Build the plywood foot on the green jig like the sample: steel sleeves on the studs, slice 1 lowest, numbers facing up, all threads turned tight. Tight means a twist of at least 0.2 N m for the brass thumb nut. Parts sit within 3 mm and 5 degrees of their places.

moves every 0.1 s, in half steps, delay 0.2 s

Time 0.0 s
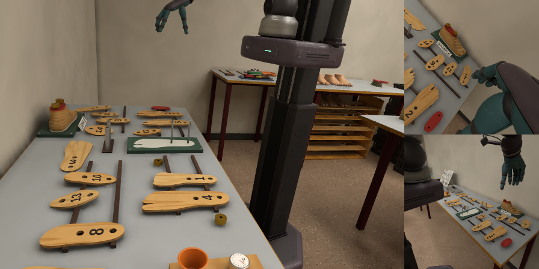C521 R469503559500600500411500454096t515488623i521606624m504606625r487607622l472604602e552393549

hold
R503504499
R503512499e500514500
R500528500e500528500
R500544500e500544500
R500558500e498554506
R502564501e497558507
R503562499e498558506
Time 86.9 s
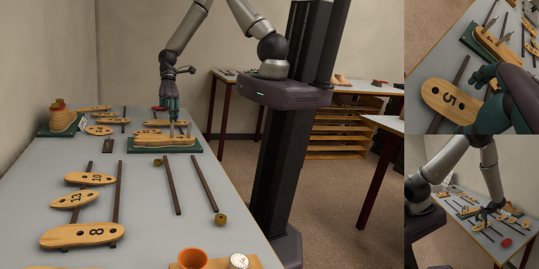C521 R476584519500600500523500403070t515504625i523589626m507589626r490540566l479539560e509457560

R503522499t500504500i500496500m500495500
Rt500504500i500496500m500495500
Ri500496500m500495500
Rt500504500i500495500m500494500
Rt500499500i500495500m500499500
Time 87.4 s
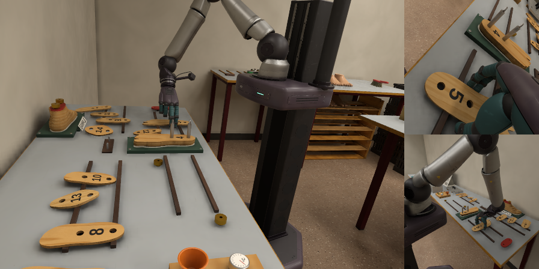C521 R476589519500600501523501403056t515510625i523583626m507581626r490540566l479539560e506461561

Ri500495500
Rt500503500i500499500m500498499
Rt501511499i500498499m500494498r500500498l500501498
R503486497t501518498i500495499m500491498r500500497l501500497
R503462493t501519498i499492499l501501497
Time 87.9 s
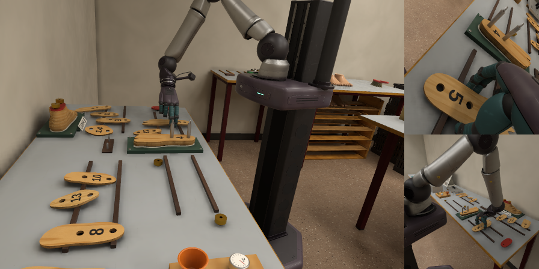C521 R476589519500600501523501403054t515510625i524579626m507579625r490540566l478539559e506461561

R505432476502500501500t501519498i499491499m499490498r500500497l501501497
R507408454506500502500m499489498r500500497
R511396427510500502500l500500498
R515392407514500503500r500500497l500500498
R517398391516500504500e552414394
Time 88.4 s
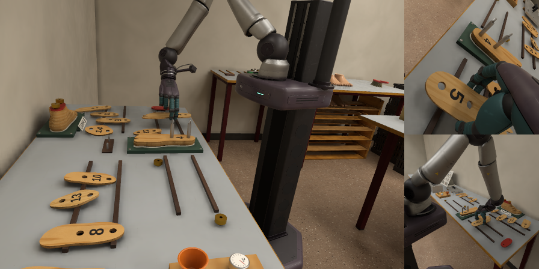C521 R477576513499600503523503403052t515512624i523579625m506578625r490540561l479540555e512450555

R519410379517500505500r500501497l500501498e549426390
R520430366518500503500e538446392
R522454356518500503500e520466398
R521478353516500504500t500519498r500501499l500501498e504484403
R521498358514500503500
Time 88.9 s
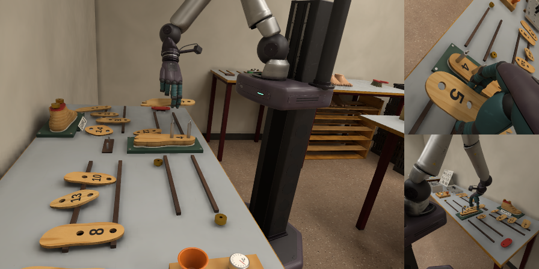C521 R480560489497599516523516404052t515512624i523579625m506578625r490541558l479541553e520437534

R519518381509500504500
R514534413506500502500r499501499
R508536447
R506526474
hold
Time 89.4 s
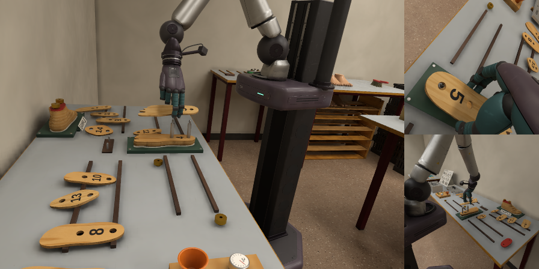C521 R483563467495597523522523405052t515512625i523579625m506578625r490542556l478542551e516438519

hold
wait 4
R501500503
R500500504
hold
hold
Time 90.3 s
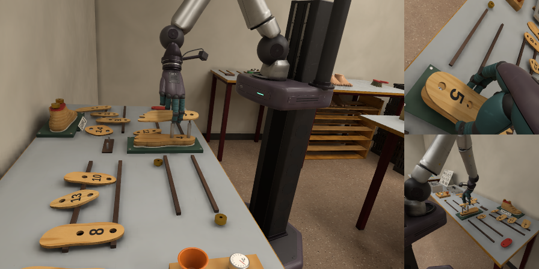C521 R483565466495597522522523405052t515512625i523579625m506578625r490542556l478542551e515439518

hold
hold
R499506497500498506500
R498514495500496511500
R498522495500496511500
R499526497502498507500
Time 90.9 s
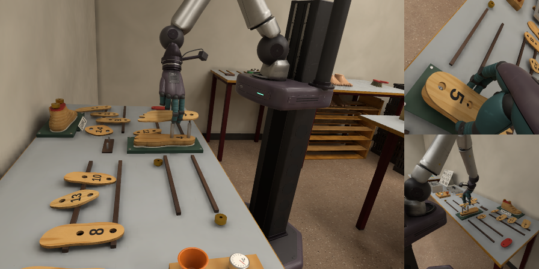C521 R483566466494597522522523405052t515512625i523579625m506578625r490542556l478542551e514440518

R500522500
R502518501
R502512501
R501508503
R500506504
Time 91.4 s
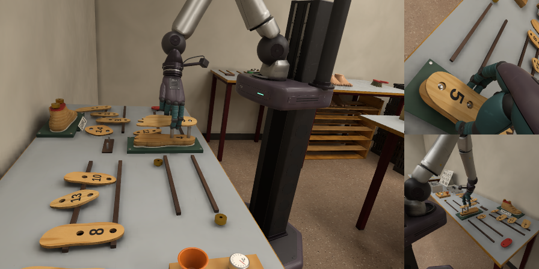C521 R482570465490597523523525406052t515512625i523579625m506578625r490542556l478542551e512442517

R500504506
R500502506496500500500
R500500506490500498500
R501500509483500495500
R500502511474500494500
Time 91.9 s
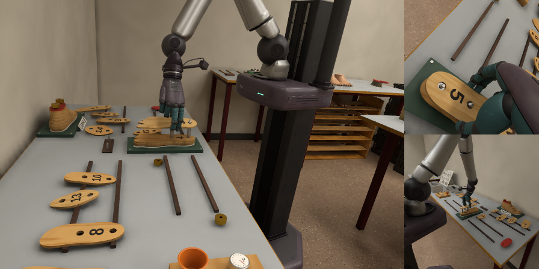C521 R482571465490597522523524406052t515512625i523579625m506579625r490542556l478542551e510442519

R499504508469500492500
R499508508469500492500
R500506506476500495500
hold
hold
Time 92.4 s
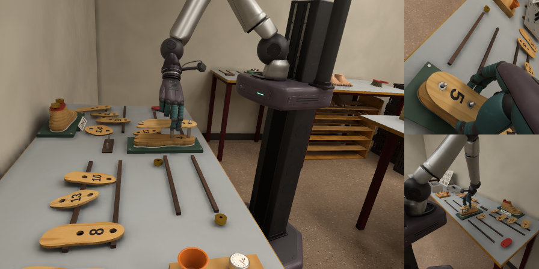C521 R482572466494600505523506403052t514512625i523579625m506579626r490542556l478542551e504449535

hold
hold
R502522501
R502544501497500501500
R501558503496500500500
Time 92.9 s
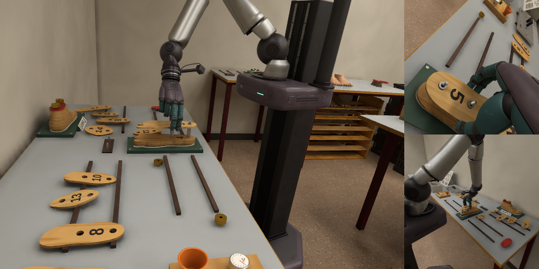C521 R482573466495600501523502403052t514512625i523579625m506579626r490542556l478542551e503451537

R501554503t500514498i500493499m500492498
R501536503497502501500t500505500i500498500m500497500
Rt500499500i500501500m500501500
Rt500497500i500503500m500503500
R502502501t500495500i500505500m500505500
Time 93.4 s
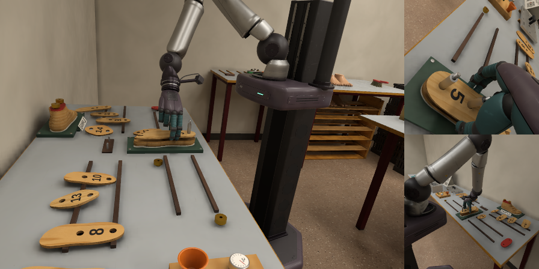C521 R482582466495600499523500403053t514511625i523580625m506579626r490542556l478542551e497460540

Rt500494500i500506500m500507499r500500503l500498504
Rt501497500r500499504l500499503
Rt501500500i500502500m500502500r500498507l501498506
Rl501500503
Rm500499500r500499505l500500503
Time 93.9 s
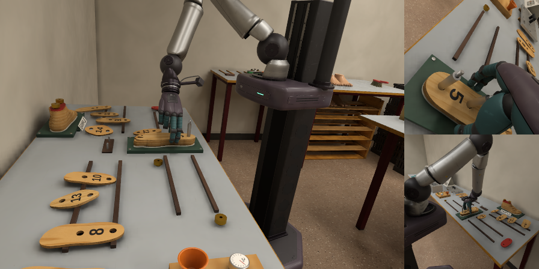C521 R482583466494600499523500403066t515506625i523586625m506587625r490541559l478540554e497460540

Rr500500502l500500502
Rr500500502
hold
Rl501500501
hold
R502484501
R502458501l500499501
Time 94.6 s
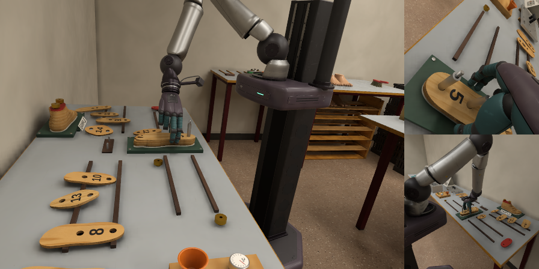C521 R482583466494600499523500403065t515507625i523587625m506586625r490540566l479540559e497460540

R502428501
R502402501e566424489
R502390501e576418487
R502390501e580422486
R501410503e566442489
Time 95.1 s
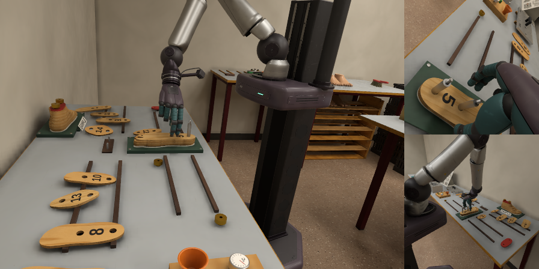C521 R482572466494600499523500403065t515507625i523587625m506586625r490540566l478539560e506449539

R502444501e542466493
Re519486496
hold
hold
hold
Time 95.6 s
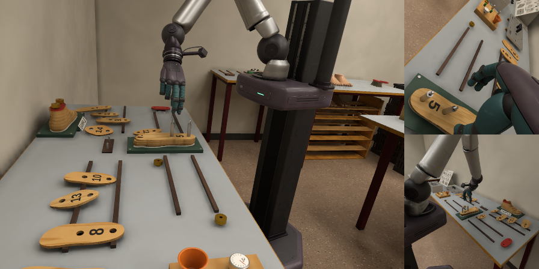C521 R482558466494600499523500403065t515507625i523587625m506586625r490540566l478539560e515442538

B503502496
B512509486
B525517471
B538525458
B546529450
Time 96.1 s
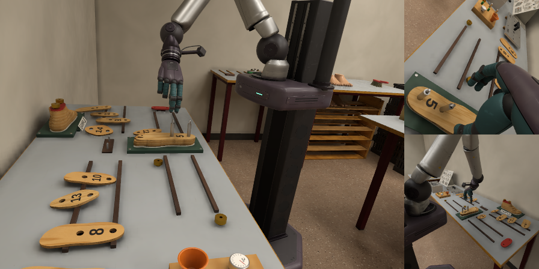C521 R475558465494600499517500401065t515507625i523587625m506586625r490540566l478539560e512441535

B548531448
B545529450
B537524457
B526517469
B512508485
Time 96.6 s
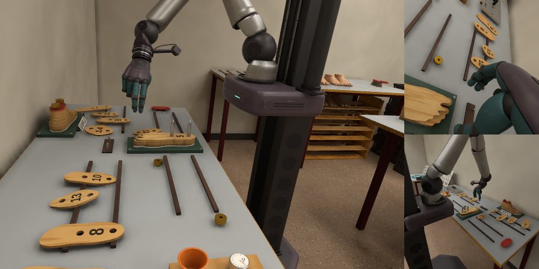C521 R452558460494600500501500400065t515507625i523587625m506586625r490540566l478539560e500441523

hold
hold
hold
hold
hold
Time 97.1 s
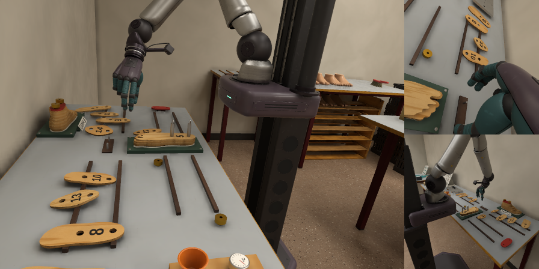C521 R449558461494600500498500400065t515507625i523587625m506586625r490540566l478539560e498441522

hold
hold
hold
Rt500497500i499504501m499492498
Rt500491501i496511501m499477488
Rt500485499i494515499m499461466
